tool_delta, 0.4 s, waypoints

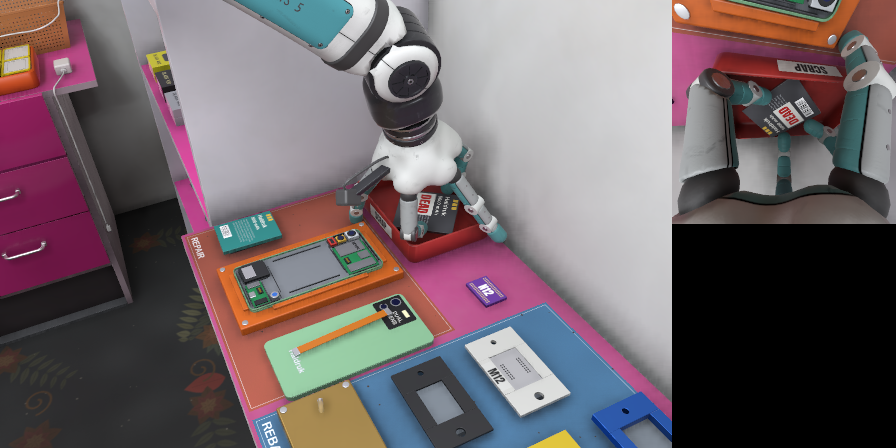R 86 462 616, 18 94 30, 31 -34 89, 54, tips 0 -36 138, 89 -29 145, 20 28 138, -20 28 139, -95 -31 143. Base. Camera 491, -4 62 79, 100 7 0

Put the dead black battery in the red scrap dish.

R501501499500500500499t500500501i500500500m500501501r500500501l500500499
